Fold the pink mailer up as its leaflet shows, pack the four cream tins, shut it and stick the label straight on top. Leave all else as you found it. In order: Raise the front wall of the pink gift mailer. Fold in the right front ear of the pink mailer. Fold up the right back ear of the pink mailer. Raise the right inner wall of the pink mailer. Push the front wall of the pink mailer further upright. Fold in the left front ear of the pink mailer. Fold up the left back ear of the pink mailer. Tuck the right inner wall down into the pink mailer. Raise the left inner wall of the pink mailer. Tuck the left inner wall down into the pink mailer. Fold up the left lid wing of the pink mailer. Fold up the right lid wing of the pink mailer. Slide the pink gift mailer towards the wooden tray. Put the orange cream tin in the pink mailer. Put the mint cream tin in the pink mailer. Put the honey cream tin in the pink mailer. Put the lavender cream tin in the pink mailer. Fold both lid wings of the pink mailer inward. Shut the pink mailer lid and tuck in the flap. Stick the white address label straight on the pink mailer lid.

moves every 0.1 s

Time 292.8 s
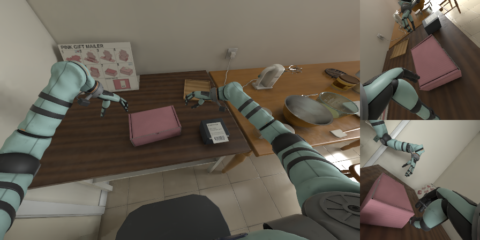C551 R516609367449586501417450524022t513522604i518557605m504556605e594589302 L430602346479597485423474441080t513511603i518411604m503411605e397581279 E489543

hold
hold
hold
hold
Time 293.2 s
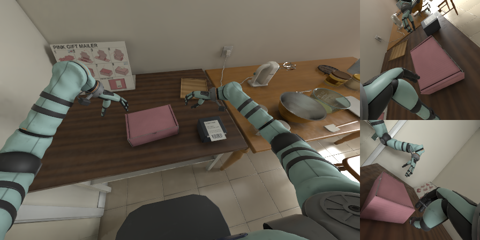C552 R516610367449586500417451525022t513522604i518557605m504556605e594589299 L430603346480597484423474441080t513511603i518411604m503411605e398580277 E489543

hold
hold
hold
hold
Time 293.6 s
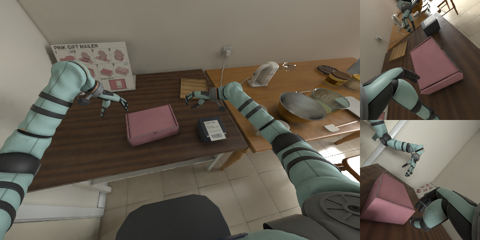C552 R516610367449586501417450525022t513522604i518557605m504556605e594589300 L430602346479597484423474441080t513511603i518411604m503411605e397580278 E489543

hold
hold
R505498491502506502500
R510498484503512505500
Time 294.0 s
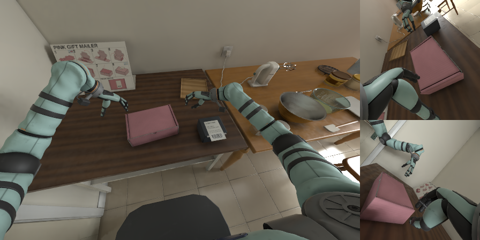C552 R517610365448585503418449527022t513522604i518557605m504556605e597590297 L430602346480597484423474441080t513511603i518411604m503411605e397580277 E489543

R512499480504514506500
R513499478504514506500
R514500475504514507500
R516501472504515507500
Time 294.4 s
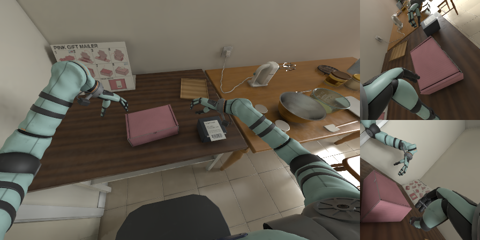C552 R522610357443580520431440541022t513522604i518557605m504556605e607595282 L430602346480597484423474441080t513511603i518411604m503411605e397580278 E489543

R517502470503515507500
R518502467503514507500
R520503464504514507500
R521505462504514507500
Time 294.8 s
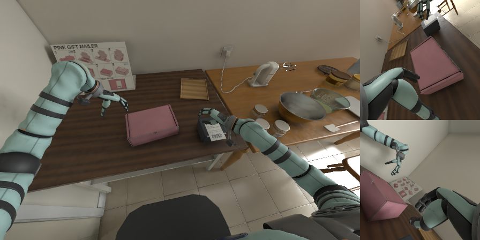C552 R531611343442572538448431551022t513522604i518557605m504556605e615599259 L430602346480597484423474441080t513511603i518411604m503411605e397580278 E489543

R522506462504514508500
R522507463504514508500
R521508467504513507500
R521509470505512506500e521470476
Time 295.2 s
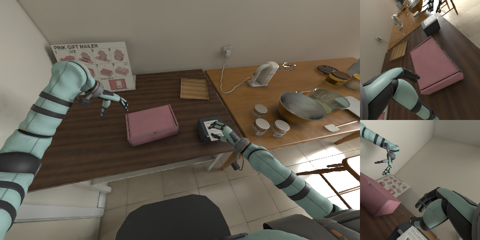C551 R541614328444563554468423555022t513522604i518557605m504556605e619596236 L430602346480597484423474441080t513511603i518411604m503411605e397580278 E489543

R522510471505513506500e514476477
R522509472506513507500e506484474
R520507477505511507500e500491478
R515505483504507505500e498496484
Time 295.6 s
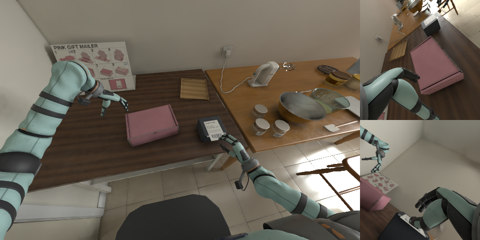C551 R551618317449553568485417553022t513522604i518557605m504556605e622588225 L430602346479597484423474441080t513511603i518411604m503411605e397580278 E489543

R508503491503504503500e498500492
hold
hold
hold
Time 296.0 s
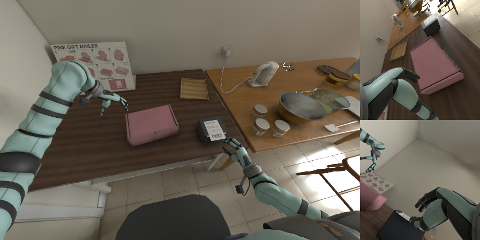C552 R553619315450549571490415552022t513522604i518557605m504556605e622588223 L430602346479597484423474441080t513511603i518411604m503411605e397580278 E489543

R499505506t500503500i500497500m500498500
R497512513i500498500m500499500
R497511515t501507499i500495499m500498500
R497508514t500501500i500499500m499500500
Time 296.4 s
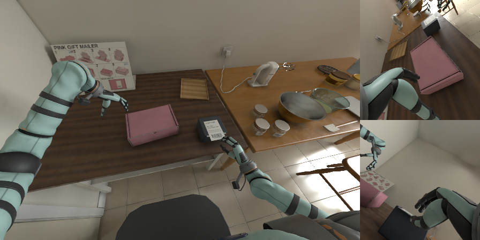C552 R552623320450549571490415551017t513525604i518554605m504555605e621592227 L430602346479597484423474441080t513511603i518411604m503411605e397580278 E489543

R497504513t500504499i500496499m500498500
R497501512t499498500i500501500m500499500
R497500511t500502500i500498500
R498500510t500498501i500502501
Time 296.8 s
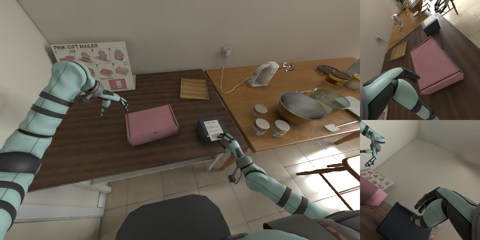C552 R551625326450549571490415552014t513527604i518553605m504554605e619595231 L430602346479597484423474441080t513511603i518411604m503411605e397580278 E489543

hold
R499498501
hold
Rt500503500i500496500m500498500
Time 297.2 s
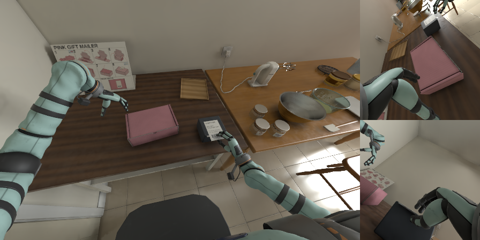C552 R550624327450549571490415552015t513526605i518554606m504554605e618596232 L430602346479597484423474441080t513511603i518411604m503411605e397580278 E489543

Rt500505500i500494500m500496500
R500499499t500505500i500494500m500496500
Rt500505500i500493500m500495500
Rt500505500i500493500m500495500
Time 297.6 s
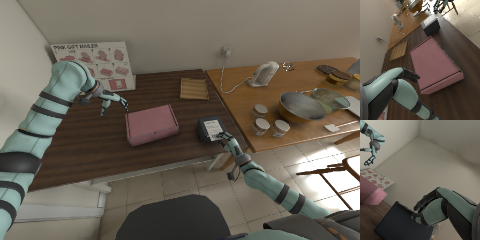C552 R550625327450549571490415552006t513530605i518548606m504550605e618596232 L430602346479597484423474441080t513511603i518411604m503411605e397580278 E489543

Rt500505500i500494499m500495500
Rt500505500m499500500
Rt500504499i499496499m500498499
Rt501509497i499494498m500497498
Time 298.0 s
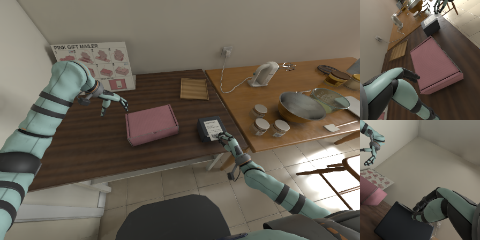C551 R550624327450549571490415552002t513532605i518545606m503549606e618596233 L430602346479597484423474441080t513511603i518411604m503411605e397580278 E489543

Rt501512495i499490496m501495497
Rt501513495i499490496m500494498
R500499499t501511496i499490496m500494498
R500494500
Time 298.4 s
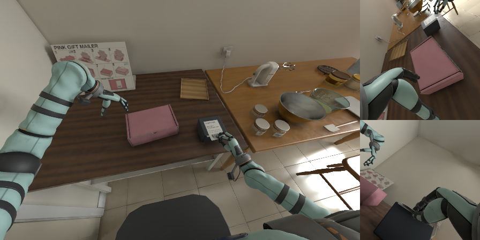C552 R550624327450549572490415551000t513535604i518544606m503548606e618596233 L430602346480597484423474441080t513511603i518411604m503411605e397580278 E489543

R500488501
R499485503t501510496m501497498
R499483503t501509497
R499482504t500506498i499493497m500500499
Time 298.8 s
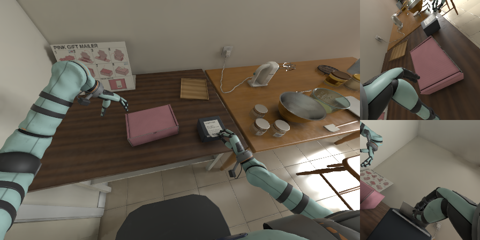C552 R550619329450550571489415552000t513535604i518543606m504545604e618596231 L430602346479597484423474441080t513511603i518411604m503411605e397580278 E489543

R499482505
R498481507
R498479509500500500500m500499500e492509500
R498479510e486515498
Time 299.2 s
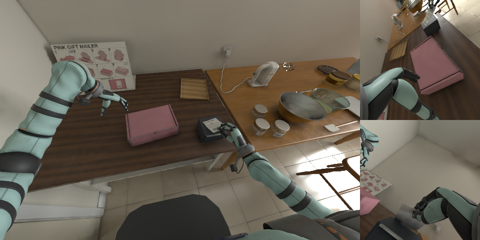C552 R549611332450550571489415552000t513535604i518543605m503546604e616599230 L430602346479597484423474441080t513511603i518411604m503411605e397580278 E489543

R498478508e484516499
R498477506e505497512
R498477505e524479524
R499482505e522478524
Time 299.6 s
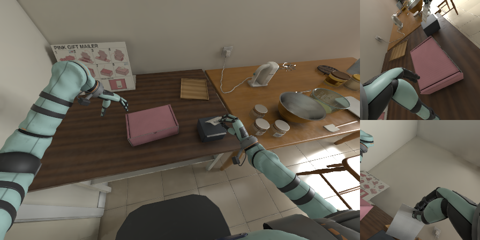C552 R549602336450550571489415552000t513535604i518543605m503546605e618598235 L430602346480597484423474441080t513511603i518411604m503411605e397580278 E489543

R497487505501499500500
R487492507503495501500
R476498510505490503500e459545501
R469500510506487503500e432563496
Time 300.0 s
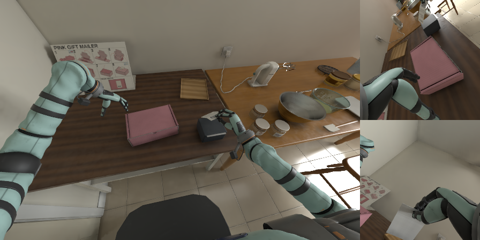C552 R543599340444546569487413547000t513535604i518543605m503546605e613603239 L430602346479597484423474441080t513511603i518411604m503411605e397580278 E489543

R466498508506487502500t501507497m500498499e435549506
R460494506505487502500t501509497i499492497m500497499e458527520
R455489505505487502500t502510496e476513530
R454488504504489501500e487505534
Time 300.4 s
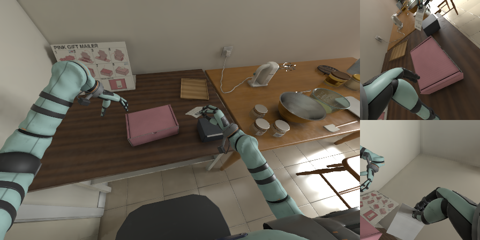C552 R525596343430538560482409536000t513535604i518542605m503546605e592618246 L430602346479597484423474441080t513511603i518411604m503411605e398580278 E489543

R453489504503492500500i498491497e493499537
R453494505e491498536
R452498507e475505528
R452503507500502499500e448516510
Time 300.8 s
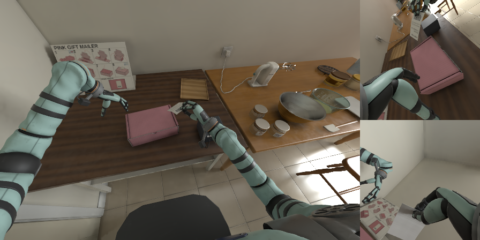C552 R503594346425536556479408533000t513535604i517542606m503546605e585619260 L430602346479597484423474441080t513511603i518411604m503411605e397580278 E489543

R452507505500506499500e431518493
R452510502500510500500e425513481
R453511498500512501500e431505477
R461508494500512501500e446500478
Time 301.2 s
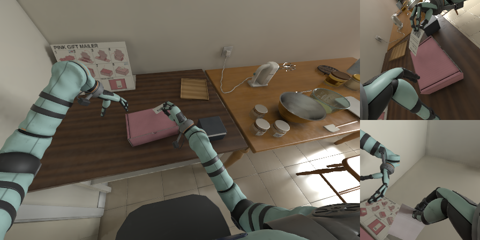C552 R482599347433536565484408535000t512535604i517542605m503546605e555625254 L430602346480597484423474441080t513511603i518411604m503411605e398580278 E489543

R473504492501510501500e461497482
R486501494t501509497i500493497e479497489
Rt501507498i500494498m500499500e493499498
hold
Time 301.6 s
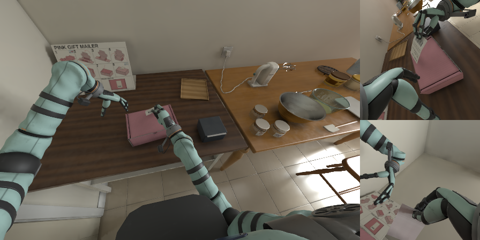C552 R475600346439535571488407535000t512535604i518542605m503546605e545624249 L430602346480597484423474441080t513511603i518411604m503411605e398580278 E489543

hold
Rm500498499
hold
hold
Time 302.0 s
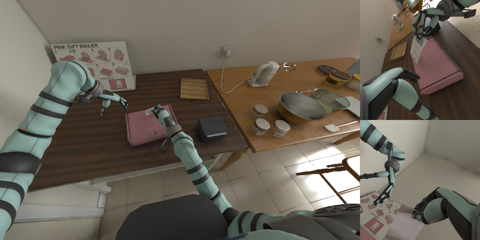C552 R475600346439535571488407535000t512534604i518542605m503546605e545624248 L430602346480597484423474441080t513511603i518411604m503411605e398580278 E489543

R502499499
hold
hold
hold
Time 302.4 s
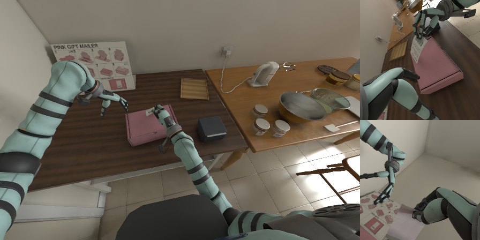C552 R475600346439535571488407535000t512534604i518542605m503546605e545624248 L430602346480597484423474441080t513511603i518411604m503411605e398580278 E489543

Re502500503
Re505500505
Re506500506
Re506501506
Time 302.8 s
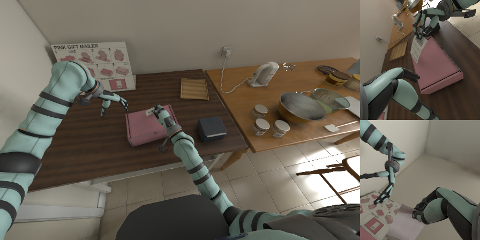C552 R475600346439535571488407535000t512534604i518542605m503546605e547624250 L430603346480597484423474441080t513511603i518411604m503411605e398580278 E489543

Re506501506
hold
Re504500505
R501498499e506500506
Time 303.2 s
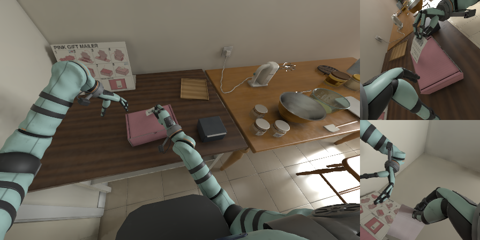C552 R475600346439535571488407535000t512534604i518542605m503546605e549624251 L430602346480597484423474441080t513511603i518411604m503411605e398580278 E489543

Re506500506
Re505500506
Re506500507
Re508500508
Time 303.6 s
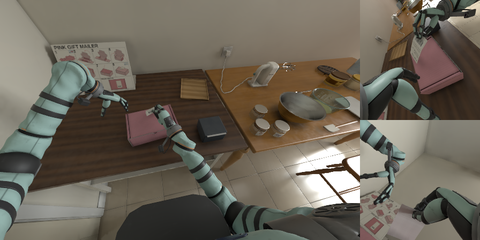C552 R475600346439535571488407535000t512534604i518542605m503546605e552624253 L430603346480597484423474441080t513511603i518411604m503411605e398580278 E489543

Re510500510
Re515499515
R501499500500501500500e520497521
R500501501498503502500e509498512
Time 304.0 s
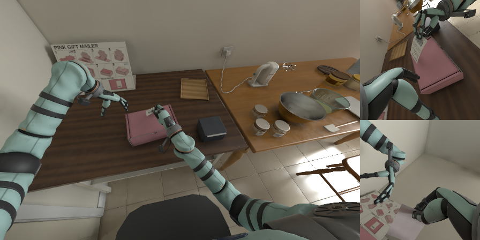C552 R475600346439535571487407535000t512534604i518542605m503546605e558624259 L430602346480597484423474441080t513511603i518411604m503411605e398580278 E489543

R500504501496504505500e493500498
R499506501496505507500e487501493
R499506502497506508500e490500497
R499506503497507508500e494499503
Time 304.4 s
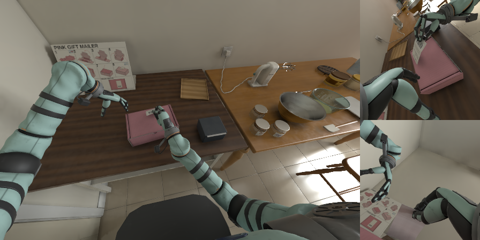C552 R475603347442534574499409541000t512534604i518542605m503546605e555624258 L430602346480597484423474441080t513511603i518411604m503411605e398580278 E489543

R499505502498506508500e497499507
R500503501499504505500e499499506
hold
hold
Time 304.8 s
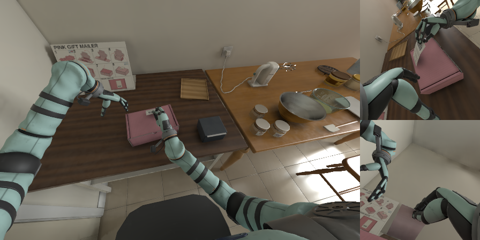C552 R474605348444531577508410542000t512534604i518542605m503546605e554624260 L430602346480597484423474441080t513511603i518411604m503411605e398580278 E489543

hold
R501501500 L515498507499502502500
R501503500500499500500e506499508 L530499516497503504500
R502506501e509498511 L534500518497503504500
